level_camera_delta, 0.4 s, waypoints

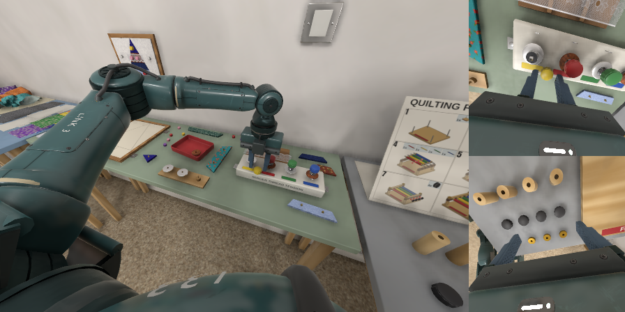R 544 264 14, 0 100 0, 94 0 -35, 110. L 77 341 367, 0 100 0, 94 0 -35, 34. Base. Head 21 40. Camera 405, 0 64 77, 100 0 0

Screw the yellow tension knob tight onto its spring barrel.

L499516500500500500500 B500500500
